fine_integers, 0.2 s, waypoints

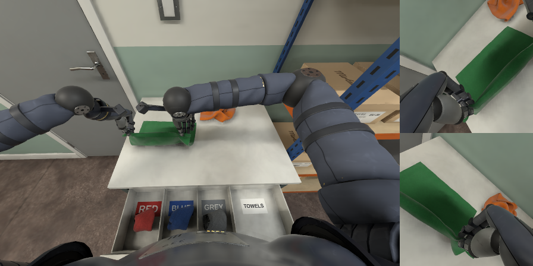R 470 38 929, -17 1 -99, 99 -5 -17, 0, tips 15 39 125, 22 53 126, 4 51 127, -12 47 121, -28 49 109. L 489 250 929, -16 5 -99, -95 27 17, 0, tips 13 -39 125, 21 -52 126, 5 -52 126, -13 -47 121, -27 -49 110. Base. Head -5 52. Camera 125 -6 1354, 61 -5 -79, -9 -100 0
46975,3775,92853,-21815,-20819,1717,0,1502,3907,12502,2197,5288,12620,402,5111,12670,-1241,4681,12140,-2793,4915,10935,48874,24954,92862,18288,-24201,-2041,0,1296,-3930,12496,2147,-5215,12577,526,-5235,12612,-1277,-4673,12128,-2721,-4866,10965,0,0,0,-876,9069

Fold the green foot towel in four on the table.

48420,3485,92882,-21671,-20667,2131,0,1991,7742,10477,1888,3161,11599,487,3794,11974,-1241,4674,12140,-2757,4972,10931,50504,24788,92956,18171,-24054,-2440,0,1991,-7868,10357,1913,-3142,11557,503,-3982,11946,-1269,-4744,12208,-2727,-4860,10964,-2,0,-3,-860,9070
